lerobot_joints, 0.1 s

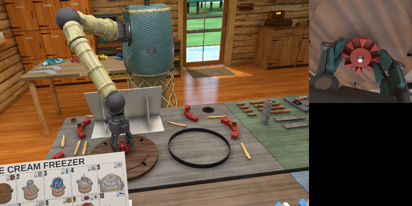R joints 109 24 32 87 -60 -43 3, 831 -210 69, 3 3 -100, -60 80 1, 70. Torso joints 745. Base. Camera 1705 -115 696, -90 7 -43, 10 99 -5
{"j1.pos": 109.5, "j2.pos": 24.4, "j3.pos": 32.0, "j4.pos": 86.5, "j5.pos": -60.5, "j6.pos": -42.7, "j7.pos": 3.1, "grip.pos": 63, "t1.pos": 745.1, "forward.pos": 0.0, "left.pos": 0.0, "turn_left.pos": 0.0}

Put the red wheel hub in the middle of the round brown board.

{"j1.pos": 109.1, "j2.pos": 24.3, "j3.pos": 31.9, "j4.pos": 86.3, "j5.pos": -60.5, "j6.pos": -42.4, "j7.pos": 3.1, "grip.pos": 58, "t1.pos": 745.2, "forward.pos": 0.0, "left.pos": 0.0, "turn_left.pos": 0.0}
